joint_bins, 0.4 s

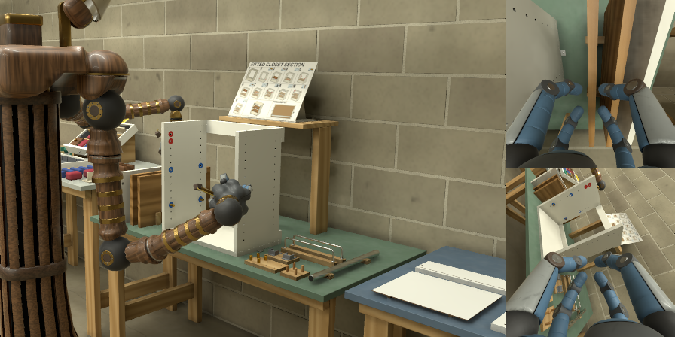R joints 46 -1 6 121 101 -108 11, 480 -323 329, 51 86 0, 80 -48 36, 28, tips 0 -24 179, 24 0 179, 0 24 179, -24 0 179. L joints 69 77 -79 86 76 -99 -16, 685 575 288, 0 0 -100, -87 50 0, 49, tips 0 35 179, 35 0 179, 0 -34 179, -35 0 179. Torso joints 347. Base. Camera -459 -1976 726, 52 84 -16, 85 -52 2

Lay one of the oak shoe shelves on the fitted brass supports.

128 128 128 128 128 128 129 37 128 128 128 128 128 128 128 128 128 128 128 128 129 122 123 126 123 134 126 65 128 128 128 128 128 128 128 128 128 128 128 128 127 128 128 128
